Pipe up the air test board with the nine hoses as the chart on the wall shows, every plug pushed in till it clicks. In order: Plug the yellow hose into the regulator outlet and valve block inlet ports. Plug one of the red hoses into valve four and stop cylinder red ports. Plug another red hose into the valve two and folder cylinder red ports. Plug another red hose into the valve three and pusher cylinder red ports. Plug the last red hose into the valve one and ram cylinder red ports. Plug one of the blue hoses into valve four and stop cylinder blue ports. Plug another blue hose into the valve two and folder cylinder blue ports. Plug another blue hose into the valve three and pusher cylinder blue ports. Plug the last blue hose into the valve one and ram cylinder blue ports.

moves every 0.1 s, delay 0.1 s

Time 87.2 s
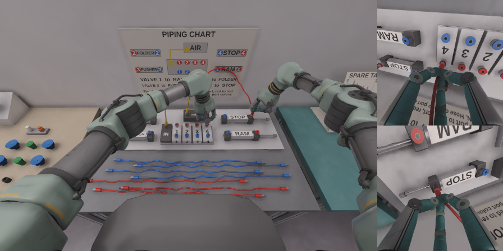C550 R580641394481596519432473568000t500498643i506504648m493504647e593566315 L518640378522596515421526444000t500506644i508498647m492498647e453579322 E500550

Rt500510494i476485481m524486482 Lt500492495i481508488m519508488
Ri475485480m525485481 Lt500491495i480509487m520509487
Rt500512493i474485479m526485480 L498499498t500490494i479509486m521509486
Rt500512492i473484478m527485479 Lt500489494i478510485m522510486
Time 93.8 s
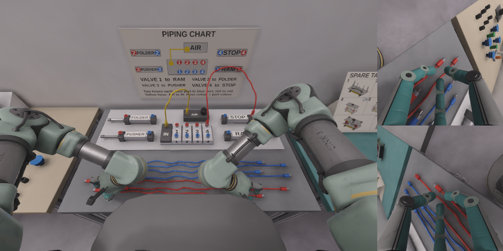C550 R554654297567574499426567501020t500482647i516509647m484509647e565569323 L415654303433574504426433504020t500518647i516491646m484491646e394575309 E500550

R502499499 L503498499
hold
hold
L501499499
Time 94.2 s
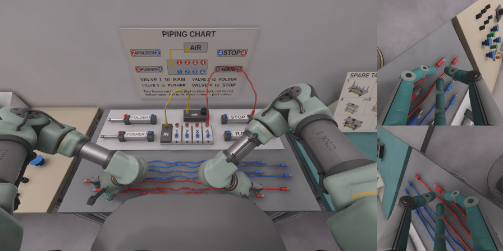C550 R554654297567574499426567501020t500482647i516509647m484509647e565569323 L415654303433574504426433504020t500518647i516491646m484491646e395575310 E500550

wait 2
R507505499 L494505500
R514512499e521516492 L489511500500499500500
R517518499e529525488 L486517500
R514519499500501501500e527525487 L489519499
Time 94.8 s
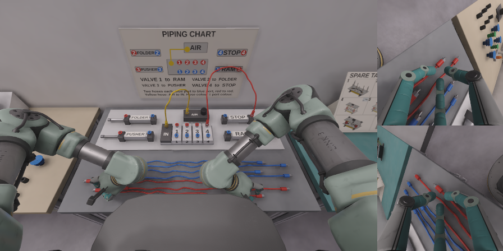C550 R556655297567574499426567501020t500482647i516509647m484509647e567571322 L414655303433574504426433504020t500518647i516491646m484491646e393576308 E500550

R509517499e516520490 L494516499
R505513499e508512494 L498513499
R501508499e502509496 L500508500
R500505499t500504500i496497500m504498500 L500505499t500496500i497502500m503502500
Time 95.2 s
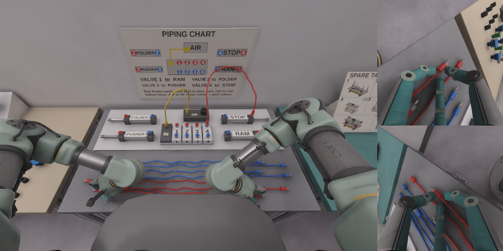C550 R560662297567574498426567502020t500482647i516509647m484509647e574579319 L410662303433574503426433504020t500518647i516491646m484491646e390582304 E500550

R500503499t500505500i495497500m505498500 L501503499t500495500
R501503499t500505500 Lt500495500i497501501m503501501
R501503498t500505500i495498500m505499500 L501502499t500495500i497501501m503501501
Rt500505500i495498500m505499500 Lt500495500i497500501m503500501
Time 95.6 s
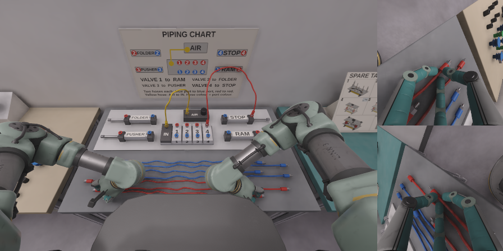C550 R560663297567574499426567502010t500487647i511505647m488505647e574580318 L411663303433574503426433504011t500514647i513494646m487494646e391582304 E500550

Rt500501500i495498500m505499500 Lt500500499i496501501m504501501
Ri495498500m506499500 Lt500501499i496501500m504501500
R502496498t500500499i494498499m507499499 L500496499i495501500m505501500
R502489498i493498499m503502499 L499489499i494501500m505501500
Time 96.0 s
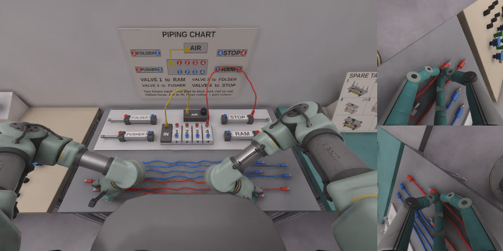C550 R559663297567575499426567502005t500488647i508503648m489503648e574580319 L411663304433574503426433504007t500514647i510497647m490497647e391582305 E500550

R501479498500500502500t500502499i496499498m505500498 L500478499500499498500m506501500
R499470499500500504500t500509496i487493492m515494492 L502470498500500495500m507503499
R497466499500500507500t500518490i476486481m527487481 L504465498500500493500t500493497i488506493m512506493
R495466499500500509500t500524484i466481468m536482469e520474500 L506465498499500491500t500497500i495502498m505502498
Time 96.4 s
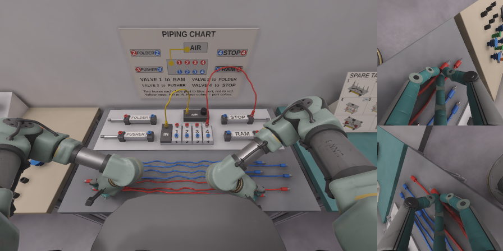C550 R559658296565576499424565502002t500491646i507503648m490503648e574575319 L411658303435576503424435503007t500514647i509496649m491496649e389578304 E500550

R495471499500500509500 L506470499499500491500t500496501
R496477499500500508500t500521485i466482468m534484469 L506477499499500492500t500501500i493501497m507501497
R498486499500500505500i465482467m534484468 L504486499500500495500t500496497i486505493m513505493
Ri465481466 Lt500496497m514506493
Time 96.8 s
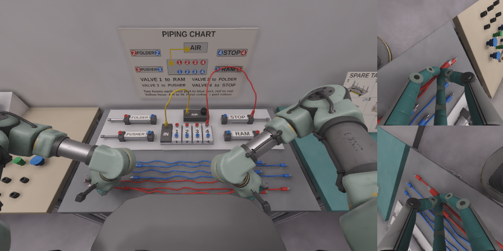C550 R557648297557582499418557502000t500495643i506502647m492501646e581566319 L413648303444583503417444504003t500510646i509497648m492497648e383569302 E500550

hold
Lt500496499i486504493m514505493
R500499499 Lt500495498i485505492m515505492
Lt500494498i484506492m516506492
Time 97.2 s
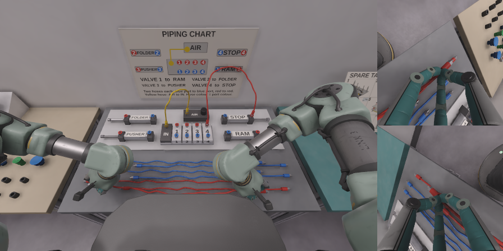C550 R557647297556583499417556502000t500496643i506502647m492501646e582566319 L413647303445583503417445504001t500509645i509499648m492499648e382569302 E500550

R500497500501501502500 L500496499501499498500t500494497i483506491m517507491
R501493500502502505500 L500493500502498495500t500494497i482506490m518507490
R501487505503503510500 L499487503504495490500t500494497i481507489m519507489
R501481512504505515500 L498481508506493485500t500493496i480507488m520508487e467493467
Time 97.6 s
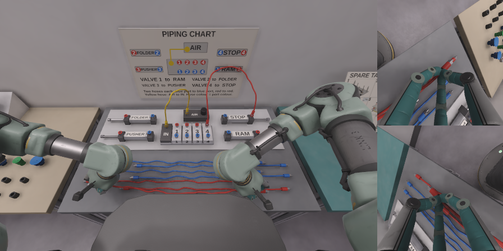C550 R557646297553585499415553504000t500496643i506502647m492501646e585564318 L413646303447585503415447502000t500507644i508500648m493499648e379568299 E500550

R499477521506506519500 L496476513507491481500t500492496i479508487m521509487e461489458
R497475526506507520500 L494474516508491480500t500491495i478508486m522509485
R494474528507507521500 L492473516508491479500i477509485m523510485
R490474527507507521500 L491474515509491479500t500490494i476509484m524510483
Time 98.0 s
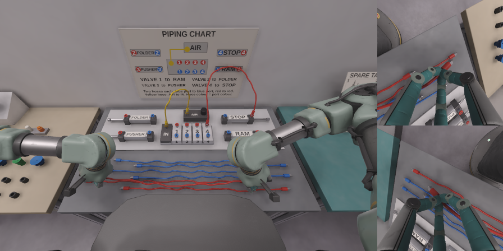C550 R556639304535594501407535512000t500496643i506502647m492501646e602559310 L412639308465594505407466490000t500506644i508500648m493499648e366564285 E500550

R486475525507508521500 L490475513508490479500t500489494i475510483m525511483
R483476521506508521500 L490475511508490479500t500489493i474511482m526511481
R481477519506507520500 L490476512508490479500t500488493i473511481m527512480
R479479518506507521500 L490478514509490478500t500487492i472512480m528513479
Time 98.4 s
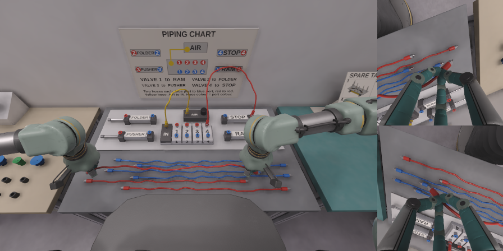C550 R551633312515599506403513521000t500496643i506502647m492501646e610557304 L410633312485598510403487479000t500506644i508500648m493499648e359560273 E500550

R477482517507507521500 L492482515509490478500i471512479m529513478
R475485516506507521500 L493485516509490479500t500486492i470513478m530514477
R474489515507507521500 L495489515508491479500t500485491i470513477m530514476
R473493513506507521500 L495492513508491479500i469514476m531515475
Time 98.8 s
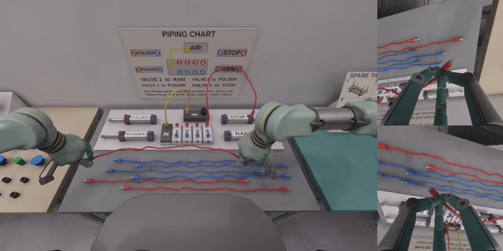C550 R542626319490599513406486530000t500496643i506502647m492501646e616559298 L408626318510597520407517466000t500505644i508500648m493499648e353556256 E500550

R472496511507508521500 L496495511509491479500t500484490i468514475m532515474
R472498510506508521500 L497497509509490479500t500484489i467515473m533516472
R471499509507507521500 L499499508509490479500t500483489i466515472m534516471
R470499509507507521500 L499499508508490478500t500482488i466516471m534517470
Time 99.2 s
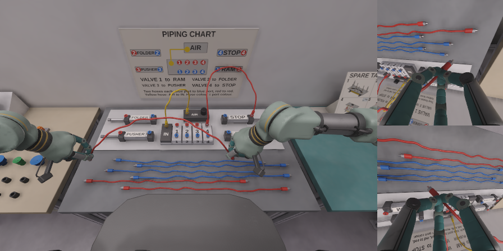C550 R533625323471594521413465536000t500496643i506502647m492501646e618564295 L407625322528591530416538461000t500505644i508500648m493499648e351555248 E500550

R469499508507507521500 L500499508508490478500i465516470m535517469
R468500508507507521500 L501499509508490478500t500481487i464517468m536518467
R468500508506507521500 L501500509509490479500i464517467m536518466
R468500508506507521500 L502500510509490479500t500480486i463517466m537519465
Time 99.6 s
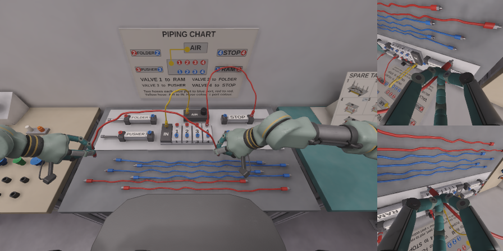C550 R521625327451581532429441539000t500496643i506502647m492501646e618576292 L407625326547577543436563456000t500504643i507500648m493499648e351554241 E500550

R466500512506507520500 L502500513508491481500i462518465m538519464
R463500518505506517500 L502500520507492484500t500479485i462518464m538520463
R461501529504504512500 L504501532505494489500
R462502542 L508503545
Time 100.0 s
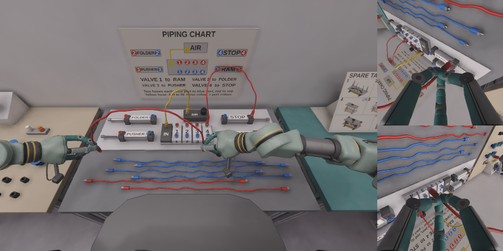C550 R508625332437567540446426540000t500496643i506502647m492501646e612587293 L408625332557562554456579457000t500504643i507499648m493499648e351556243 E500550

R468505550 L511505557
R477507552 L512507564e514520559
R487509550 L510508567e518520560
R495509548 L507508567e522520560
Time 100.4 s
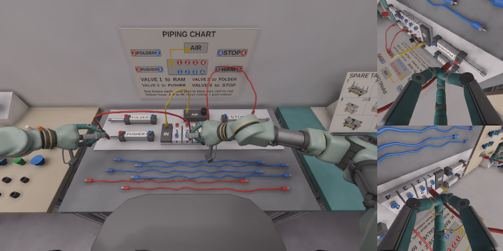C550 R499627346435564542449423539000t500496643i506502647m492501646e603589299 L411627347558559556460581457000t500504643i507499648m493499648e353561255 E500550

R498509546 L504508567e526522558
R500509545 L502509567e531525559
R500509542 L501509564e534525556
R501508538 L501508557e534525548
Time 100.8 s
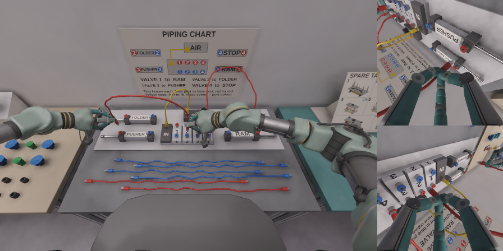C550 R497631364435564541449423539000t500496643i506502647m492501646e595586306 L412631373558559556459581457000t500504643i507499648m493499648e364570278 E500550

R501506531 L501506545e531522539
R501504522 L501504533e527520531
R501501513 L501502520
L501500510
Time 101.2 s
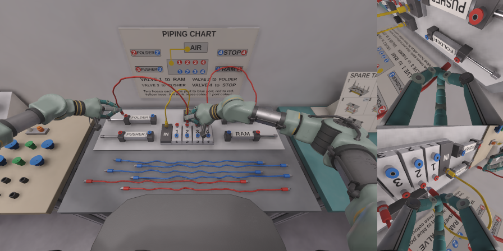C551 R497633373435564542449423539000t500496643i506502647m492501646e592584308 L412633387558559556459581457000t500504643i507499648m493499648e371575286 E500550

R501499501
hold
hold
hold
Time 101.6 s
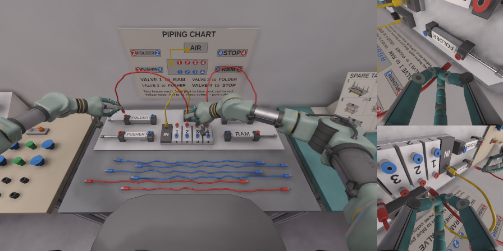C550 R497634375436564542449423539000t500496643i506502647m492501646e591584309 L412634390558559556459581457000t500504643i507500648m493499648e373577289 E500550

hold
hold
hold
hold
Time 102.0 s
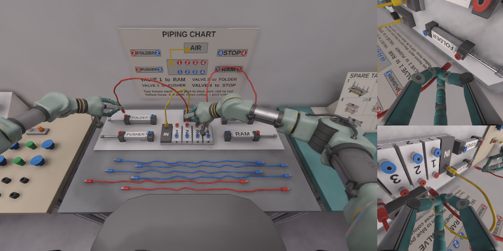C550 R497634375436564542449423539000t500496643i506502647m492501646e591584309 L412634390558559556459581457000t500504643i507499648m493499648e373576289 E500550

hold
hold
R501503498498500500500 L500501497497500500500
R502507498496500500500 L499505496494500501500
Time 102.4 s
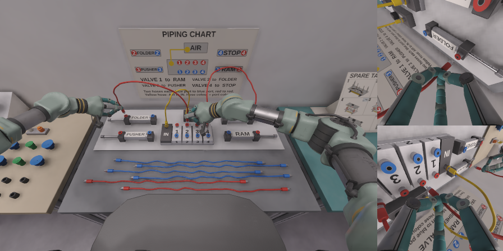C550 R497634375436564542449423539000t500496643i506502647m492501646e591584309 L412634390558559556459581457000t500504643i507499648m493499648e373576289 E500550

R501509500494500499500 L500507499492500502500
R499507503493500499500 L502506504491501502500
R498505505 L503503506
R499503504 L503502505496500501500
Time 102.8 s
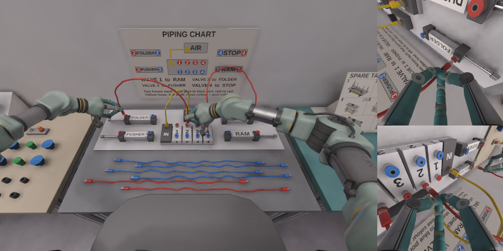C550 R496637376436567537449426544000t500496643i506502647m492501646e588583311 L412637390557565551458576450000t500504643i507499648m493499648e376576294 E500550

R500503502 L502502503
R499502501 L502502502e509509506
R499502501 L502502502
R499503501 L502503501
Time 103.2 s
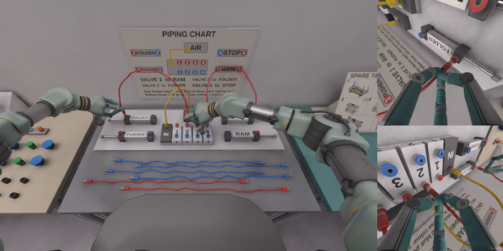C550 R496638377436568537449427545000t500496643i506502647m492501646e587584311 L412638392556566549457575449000t500504643i507499648m493498648e378576295 E500550

R500503501 L502503501
R500504500499500499500m535483468 L502503500500500501500
R500503499497500493500 L502502500496501505500
R500501498493499486500 L503501499492501510500
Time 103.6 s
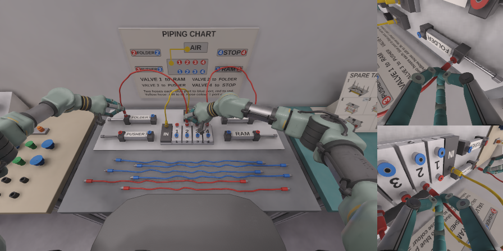C550 R496639378436568537449427545000t500496643i506503647m493502646e586584312 L412638393556566550458575449000t500503643i507499648m494498648e379578296 E500550

R499500498491499480500 L503500499488501515500
R499500499489499477500 L503501499487501517500
R499501498489499476500 L503501499487501517500
R500501498489499476500 L502501498487501517500
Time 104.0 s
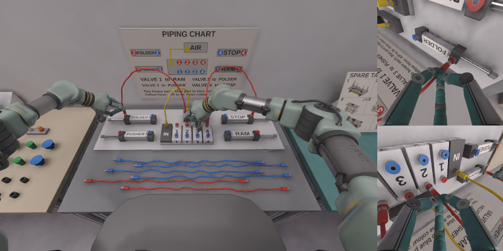C550 R495639378451582529435444551000t500497642i506503647m493502647e576574319 L413639393546579540447561441000t500503642i507498648m494497648e383571302 E500550

R500502497489498476500 L502501498486501517500
R500502498490499478500 L502502498486500518500
R501503498492499483500 L502502498486500518500
L502503498487500517500t500481486
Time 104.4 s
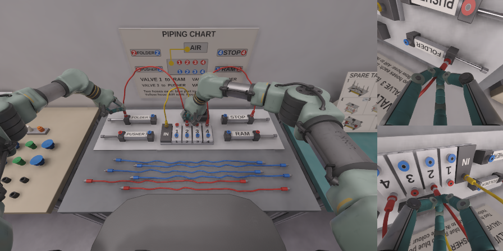C550 R495639378473595518423467555000t500497642i505504647m493502647e563567324 L413638393531591528437542434000t500503642i507498648m494497648e391565309 E500550

L501503498490501512500
hold
hold
L500503496499500502500
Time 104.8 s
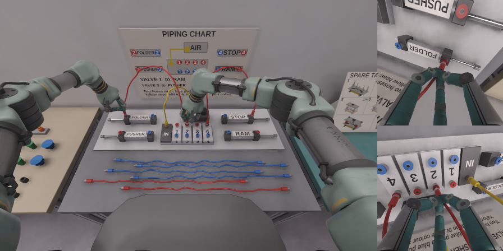C550 R495639378478596516421473555000t500497642i505504647m493502647e561566324 L413638393520596519433528431000t500503642i507498648m494497648e396564313 E500550

hold
hold
hold
R500504498
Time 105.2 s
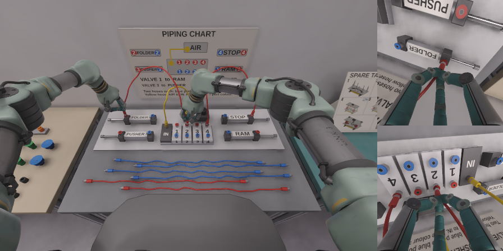C550 R495639378478596516421473555000t500497642i505504647m493502647e561566324 L413638393519596519432527431000t500503642i507498648m494497648e396563313 E500550

R498505498
R498507498 L499505497
R499509498t500518487i467481468m534483469 L499506497m537521463
R501512498t500515490i471483474m530485475 L499509497
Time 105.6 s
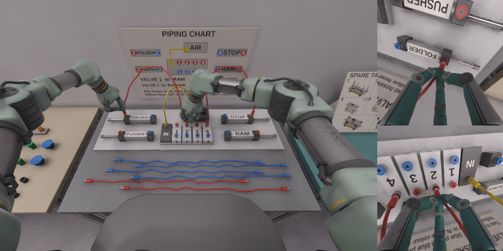C550 R494639378478596516421473555000t500497642i505504647m493502647e560567325 L413639393519596519433527431000t500503642i507498648m494497648e396563314 E500550

R502514498t500511493i475485479m526487480 L499511497
R503516498t500507496i479487484m521490485 L499514497
R504518498t500504499i484490490m516492490 L499516497
Rt500499501i489493494m511495494 L499518496
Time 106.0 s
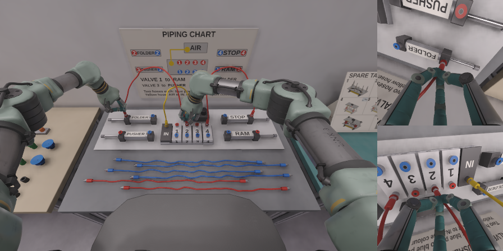C550 R494640379478596516421472555000t500497642i505504647m492503647e560568325 L413639394519596520433528432000t500503642i507498648m494497648e397564315 E500550

Ri490493494m510495494 L499520496
R504516497i489492493m512494493 Lt500484489i465518469m535520468
Rt500501500i488491493m513494493 Lt500487492i469516475m531517474
Rt500502499i487491492m514493492 Lt500491495i473513480m526515479
